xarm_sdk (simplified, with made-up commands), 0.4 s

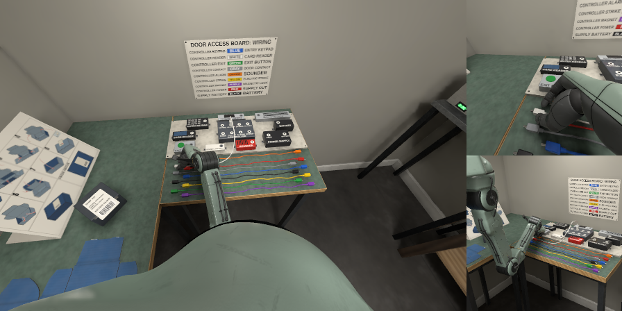R 501 372 876, -19 58 -79, 96 26 -5, 8, tips 20 37 148, 21 76 150, 8 52 89, -14 48 79. Base. Head 14 53. Camera 102 18 1568, 58 14 -80, 23 -97 0
arm.set_servo_cartesian([501.5, 372.0, 876.1, -176.7, -37.4, 103.2])
arm.set_gripper_position(58)
arm.move_thumb(19.5, 37.3, 148.3)
arm.move_index(20.7, 76.1, 149.8)
arm.move_middle(7.6, 52.3, 88.9)
arm.move_ring(-13.8, 48.4, 79.4)
base.move(0.0, 0.0, 0.0)
head.move(13.5, 53.0)

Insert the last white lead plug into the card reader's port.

arm.set_servo_cartesian([500.4, 375.4, 863.9, -176.8, -37.5, 103.5])
arm.set_gripper_position(71)
arm.move_thumb(19.5, 36.1, 148.4)
arm.move_index(20.5, 76.7, 150.2)
arm.move_middle(7.6, 52.6, 89.9)
arm.move_ring(-13.2, 48.4, 79.6)
base.move(0.2, 0.0, 0.0)
head.move(13.4, 53.1)
